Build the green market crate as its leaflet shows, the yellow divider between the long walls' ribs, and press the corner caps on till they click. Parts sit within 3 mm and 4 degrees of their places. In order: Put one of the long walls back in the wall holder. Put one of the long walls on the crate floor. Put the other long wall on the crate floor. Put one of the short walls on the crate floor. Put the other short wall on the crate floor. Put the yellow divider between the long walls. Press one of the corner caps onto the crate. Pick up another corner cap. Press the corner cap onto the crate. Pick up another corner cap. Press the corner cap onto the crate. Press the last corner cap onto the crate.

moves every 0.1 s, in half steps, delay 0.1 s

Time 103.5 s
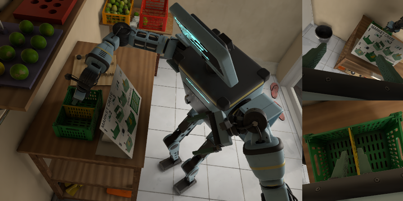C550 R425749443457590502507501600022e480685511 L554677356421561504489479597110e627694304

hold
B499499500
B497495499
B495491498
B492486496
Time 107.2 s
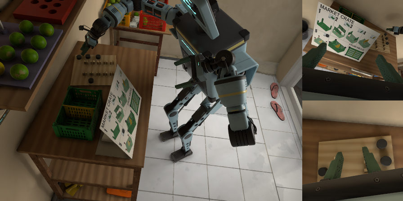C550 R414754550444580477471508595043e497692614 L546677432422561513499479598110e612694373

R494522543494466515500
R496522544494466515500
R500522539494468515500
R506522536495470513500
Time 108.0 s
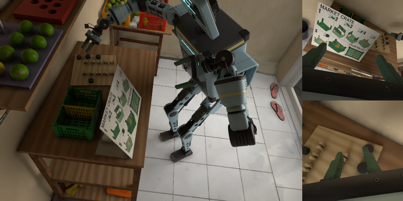C550 R414763566447565446432505573043e508700627 L546677432422561513499479598110e612694373

R523528536495470513500e522538515
R521520529495474513500
R517518522496480509500
R508508512498488506500
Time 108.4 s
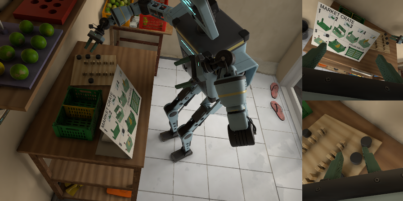C550 R418768573453558433419501558043e512707630 L546677432422561513499479598110e612694373

hold
hold
hold
R495516492
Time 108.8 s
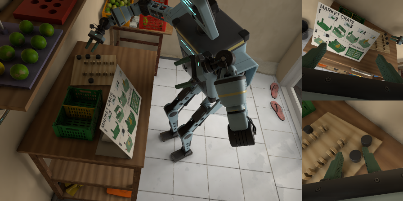C550 R419769574455557431417500555043e513708631 L546677432422561513499479598110e612694373

R487530484498502499500
R486540482
R489542485
R493536491
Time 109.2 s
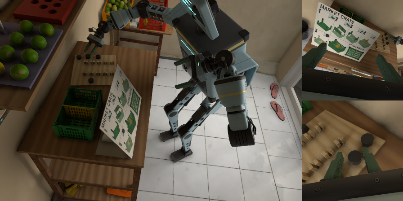C550 R416776571454557431417501556043e510712627 L545677432422561512499479598110e612694373

R497528497
R500516500
R499506502500500500500
R500500500
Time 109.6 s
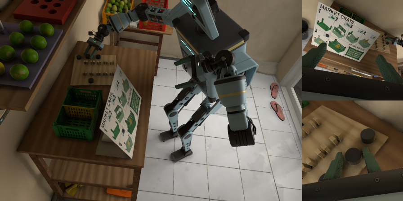C550 R416781571454556431417501556043e509716624 L546677432422561512499479598110e612694373

R501500498500500500460
R500500500500500500460
R500500500500500500460
R500500500500500500490
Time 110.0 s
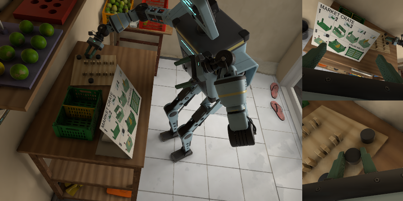C550 R416781571454556431417501556033e509716624 L546677432422561512499479598110e612694373

R500500500500500500490
R500500500500500500490
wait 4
R500474500
R500446500
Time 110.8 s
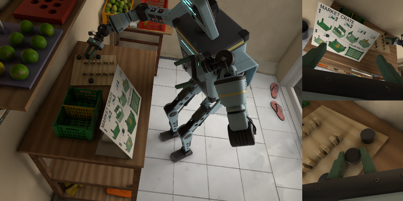C550 R416780570454556431417501556033e509716624 L546677432422561512499479598110e612694373

R501420498
R502408490
R499404474498502499500
R499410457498504499500
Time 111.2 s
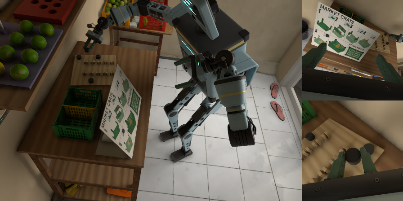C550 R416763569454556431417501556033e511708629 L546677432422561512499479598110e612694373

R499426435500506500500
R499444418500506500500
R499466406500508500500e473482475
R499484401500508500500e466484466
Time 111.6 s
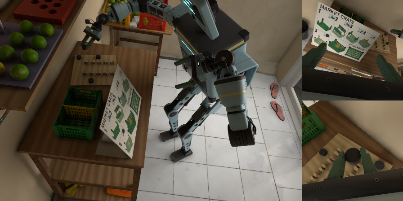C550 R416748551451557434420501560033e508702627 L546677432422561512499479598110e612694373

R500494399500508500500
R500506397500510500500
R498504397500510500500
R500504397500508500500
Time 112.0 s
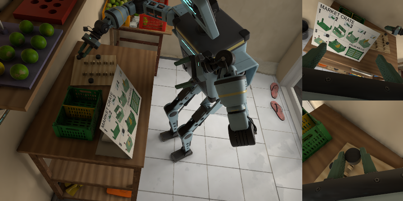C550 R416748529447557437424501565033e499700617 L546677432422561512499479598110e612694373

R500504399500510500500
R500506399500510500500
R498504399500510500500
R498504397500510500500e468518420
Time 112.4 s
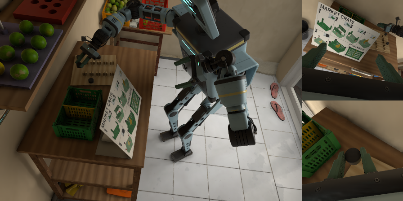C550 R416749510444557440428501569033e493702606 L546677432422561512499479598110e612694373

R500504399500510500500e472516417
R500502404500508500500e478516417
R502504422500506500500e486516430
R500502442500504500500e490508447
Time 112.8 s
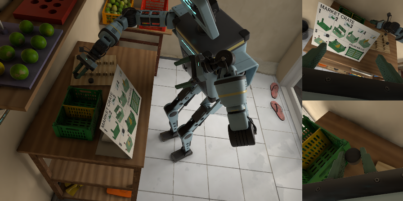C550 R417750489440557444432501574033e487706588 L546677432422561512499479598110e612694373

R501504470500504500500e495504473
hold
hold
hold
